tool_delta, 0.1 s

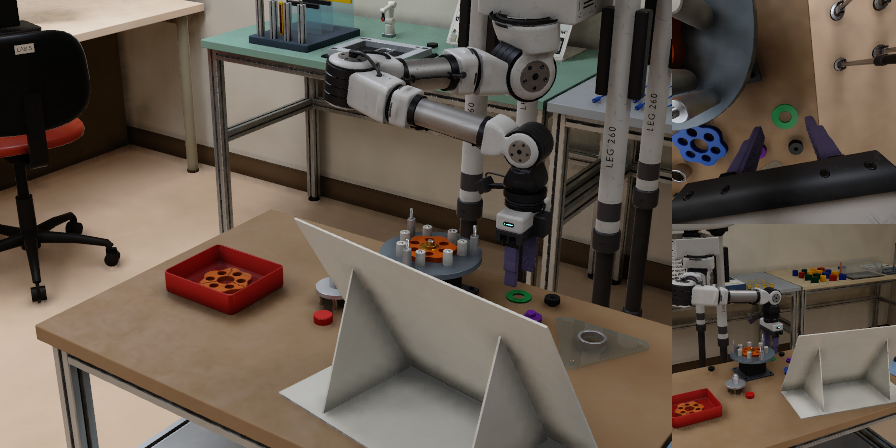R 298 760 1523, 0 100 0, 57 0 82, 57. Base. Camera 1591, -1 40 92, 100 1 0

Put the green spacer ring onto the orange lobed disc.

R500501517500500499500 B500500500
